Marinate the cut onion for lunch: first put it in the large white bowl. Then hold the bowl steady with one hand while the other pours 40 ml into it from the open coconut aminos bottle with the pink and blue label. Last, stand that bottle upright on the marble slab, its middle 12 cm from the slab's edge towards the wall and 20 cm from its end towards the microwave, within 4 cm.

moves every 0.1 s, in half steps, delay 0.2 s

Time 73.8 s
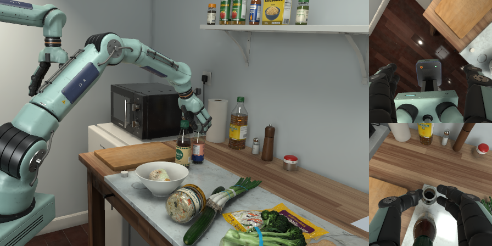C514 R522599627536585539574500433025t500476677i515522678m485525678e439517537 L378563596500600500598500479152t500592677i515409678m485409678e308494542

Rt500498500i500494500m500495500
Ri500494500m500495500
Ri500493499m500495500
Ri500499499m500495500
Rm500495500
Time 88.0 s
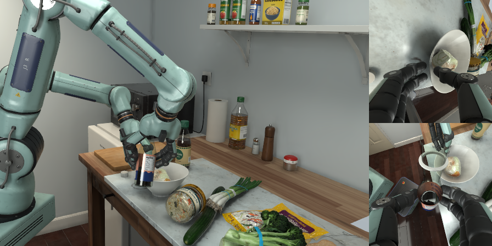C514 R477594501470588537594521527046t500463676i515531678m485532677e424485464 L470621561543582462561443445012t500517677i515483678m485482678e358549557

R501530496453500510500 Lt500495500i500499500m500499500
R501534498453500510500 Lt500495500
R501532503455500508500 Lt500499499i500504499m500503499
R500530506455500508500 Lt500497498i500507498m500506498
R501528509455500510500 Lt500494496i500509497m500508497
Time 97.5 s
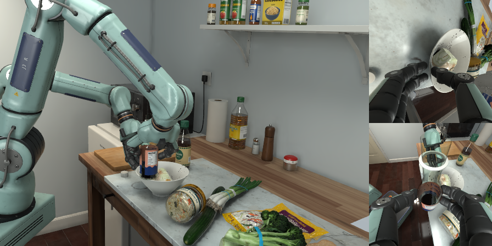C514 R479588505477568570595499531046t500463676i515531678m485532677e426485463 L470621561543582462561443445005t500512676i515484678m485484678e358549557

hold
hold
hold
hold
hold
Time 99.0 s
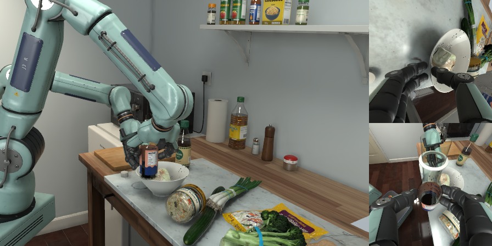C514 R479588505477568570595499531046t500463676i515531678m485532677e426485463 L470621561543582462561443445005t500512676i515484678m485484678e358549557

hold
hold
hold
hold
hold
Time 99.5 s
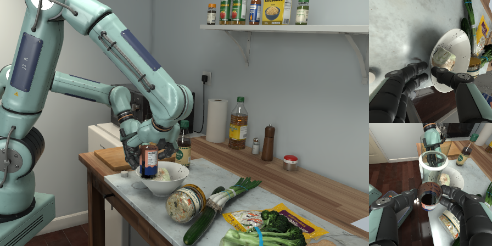C514 R479588505477568570595499531046t500463676i515531678m485532677e426485463 L470621561543582462561443445005t500512676i515484678m485484678e358549557

hold
hold
hold
R499502497493498502500
R497508495484498503500
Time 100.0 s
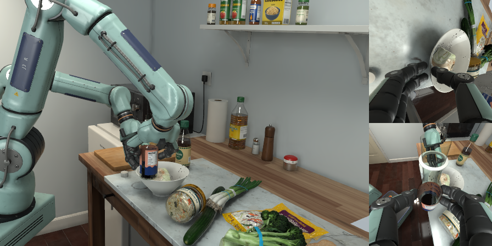C514 R479589505477568570595500531046t500463676i515531678m485532677e426485463 L470621561543582462561443445005t500512676i515484678m485484678e358549557

R498510493475500505500
R497510491468500506500
R497510489460500508500
R497510491455500510500
R498510493455500510500
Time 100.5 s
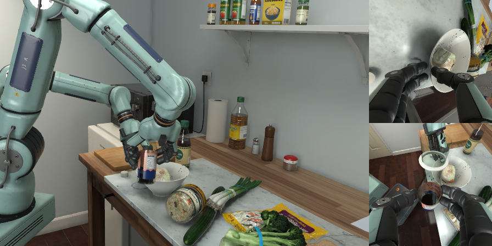C514 R478592502473582551594512530046t500463676i515531678m485532677e424485464 L470621561543582462561443445005t500512676i515484678m485484678e358549557

R498514493455500508500
R500522494455500508500
R499528496455500510500
R500532500453500510500
R501532504453500508500
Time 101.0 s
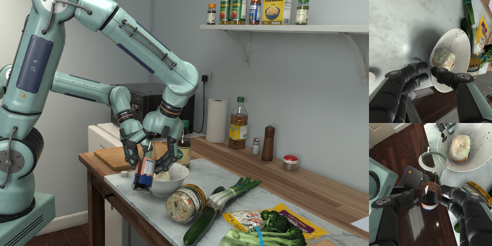C514 R478598499464593509592534519046t500463676i515531678m485532677e430487467 L470621561543582462561443445005t500512676i515484678m485484678e358549557

R500530506455500508500
R502528507455500510500
R502528507457500509500e574542533
R499526508460500508500
R500522506464500507500
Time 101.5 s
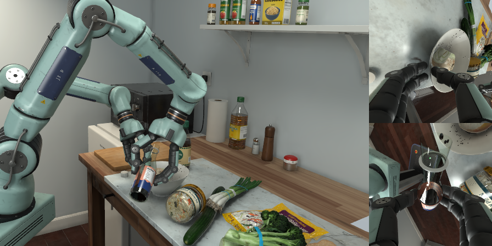C514 R478606500457587475589545504046t500463676i515531678m485532677e448495475 L470621561543582462561443445005t500512676i515484678m485484678e358548557

R499520508468500506500
R500516506470500507500
R501510504473500506500i500489498m500487497
R501506504477500505500
R499504504480500504500
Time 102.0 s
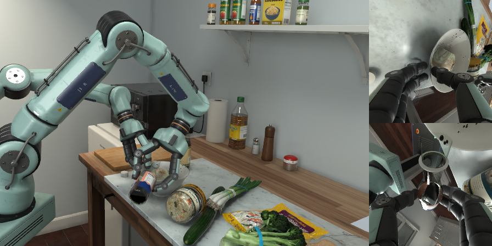C514 R478611501452573451586550489046t500463676i515531678m485532677e462506484 L470621561543582462561443445005t500512676i515484678m485484678e358548557

R499500502482500503500
R499498502486500504500
R499496502488500504500
R499496502489500503500
R499496502491498501500
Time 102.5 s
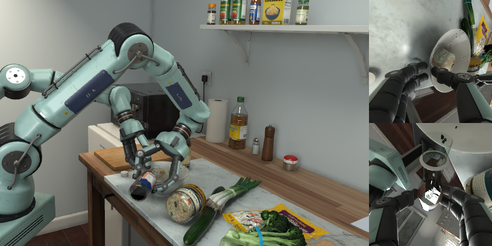C514 R478611502449563441584551481046t500463676i515531678m485532678e466512491 L470621561543582462561443445005t500512676i515484678m485484678e358549557

R499494502493498502500
R500494500493500502500
R500496500
hold
hold
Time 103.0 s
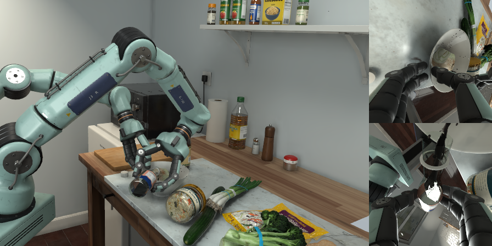C514 R478610502449558437584550479046t500463676i515531678m485532678e467514493 L470621561543582462561443445005t500512676i515484678m485484678e358549557

hold
hold
hold
hold
R498502499504500499500
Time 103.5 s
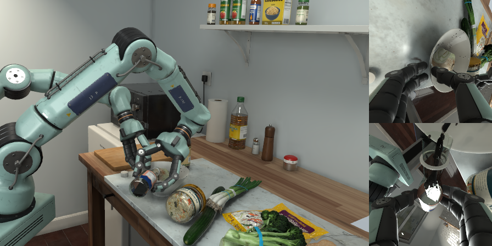C514 R478610502449558437584550479046t500463676i515531678m485532678e467514493 L470621561543582462561443445005t500512676i515484678m485484678e358549557

R499504497513500498500
R497504495523500495500
R498500493530500493500
R498490493537500491500
R498480493543500491500
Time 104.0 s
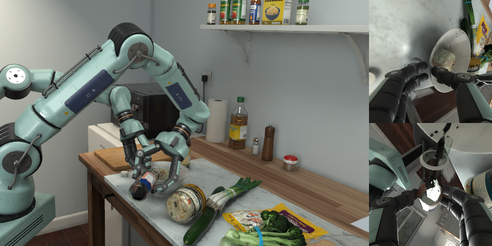C514 R478611501451568446585550486046t500463676i515531678m485532678e464509488 L470621561543582462561443445005t500512676i515484678m485484678e358549557

R499470491547500490500
R497464489552502490500
R497460489554502488500
R497460489554500488500
R498462493552500490500
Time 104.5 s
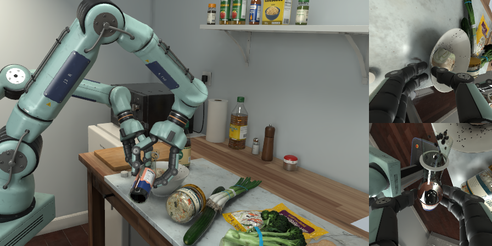C514 R478604500458589482590543507046t500463676i515531678m485533678e444493472 L470621561542582462561443445005t500512676i515484678m485484678e358549557

R499462496552500490500
R500460500552500490500
R499460502552500490500
R501470504554500490500
R502484507552500490500
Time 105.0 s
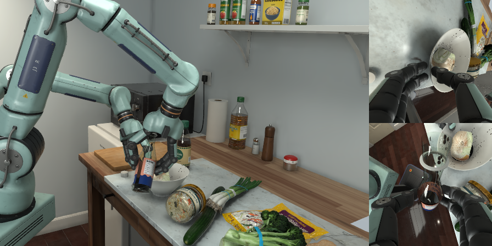C514 R478594501468591527593525525046t500463676i515531678m485532678e426485466 L470621561543582462561443445005t500512676i515484678m485484678e358549557

R503488509547502490500
R503486509543500491500
R501486509536500493500
R502488507529500495500
R500490506520500496500
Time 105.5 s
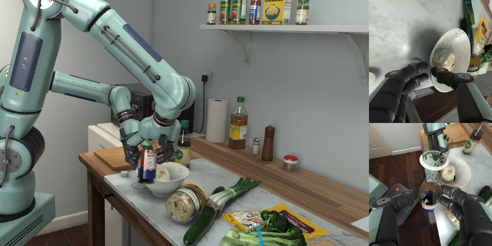C514 R479590504476574562595505531046t500463676i515531678m485532678e425485464 L470621561543582462561443445005t500512676i515484678m485484678e358549557

R501492504513500498500
hold
hold
R498498499500500500500
hold
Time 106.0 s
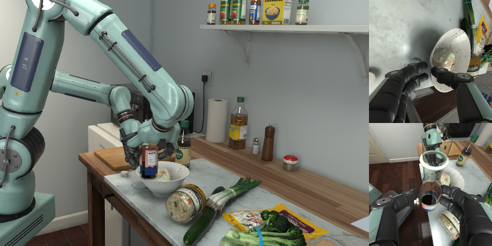C514 R479589505477568570595499532046t500463676i515531678m485532678e426486463 L470621561543582462561443445005t500512676i515484678m485484678e358549557

hold
hold
hold
hold
hold
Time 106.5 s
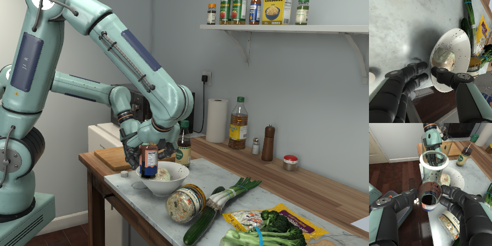C514 R479589505477568570595499532046t500463676i515531678m485532678e426485463 L470621561543582462561443445005t500512676i515484678m485484678e358549557

hold
hold
hold
hold
hold
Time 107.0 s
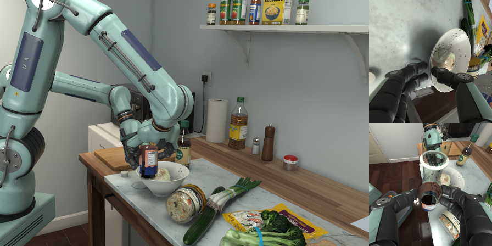C514 R479588505477568570595499532046t500463676i515531678m485532678e426485463 L470621561543582462561443445005t500512676i515484678m485484678e358549557

hold
hold
hold
hold
hold
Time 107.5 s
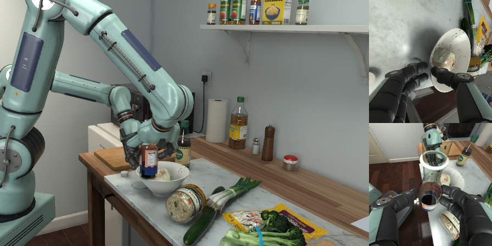C514 R479588505477568570595499532046t500463676i515531678m485532678e426485463 L470621561543582462561443445005t500512676i515484678m485484678e358549557

hold
hold
hold
hold
hold
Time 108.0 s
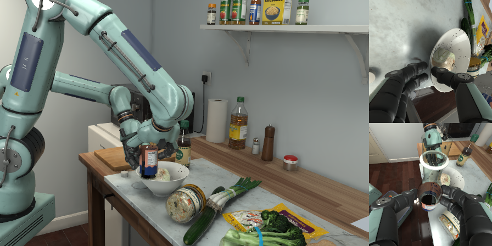C514 R479588505477568570595499532046t500463676i515531678m485532678e426485463 L470621561543582462561443445005t500512676i515484678m485484678e358549557

hold
hold
hold
hold
hold
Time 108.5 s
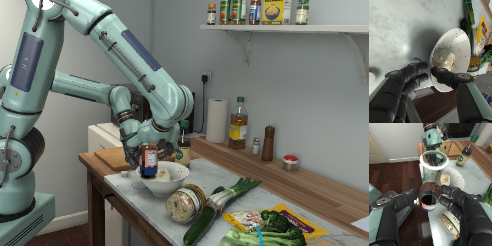C514 R479588505477568570595499532046t500463676i515531678m485532678e426485463 L470621561543582462561443445005t500512676i515484678m485484678e358549557

hold
hold
hold
hold
hold
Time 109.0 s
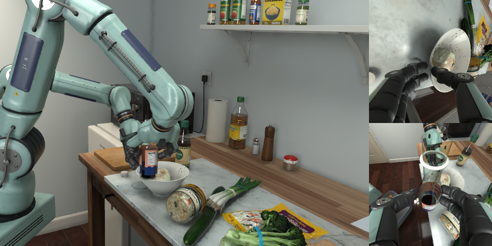C514 R479588505477568570595499532046t500463676i515531678m485532678e426485463 L470621561543582462561443445005t500512676i515484678m485484678e358549557

Lt500493497i500508497m500506498
hold
hold
hold
hold
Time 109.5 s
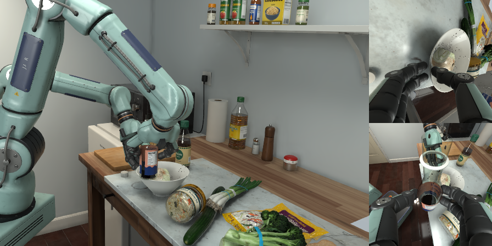C514 R479588505477568570595499532046t500463676i515531678m485532678e426485463 L470621561543582462561443445005t500512676i515484678m485484678e358549557

R519498519500502500500 Lt500495498i500506498m500504498
R543498542 Lt500499500i500502500m500501500
R565498565500504500500 Lt500501500i500499500m500499500
R579498581500506500500
R583498588501508498500 Lt500501500m500499500
